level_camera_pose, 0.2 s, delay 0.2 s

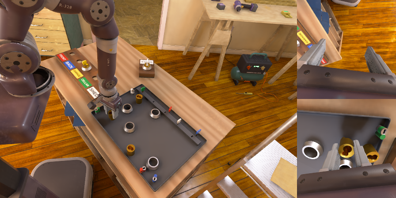R -124 701 504, 0 100 0, -83 0 56, 34. L -599 455 641, 0 100 0, -99 0 -11, 94. Base. Camera 1555, 6 76 65, 100 -7 0
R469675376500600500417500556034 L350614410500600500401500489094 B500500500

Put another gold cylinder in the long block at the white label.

R466655385500600500413500550022
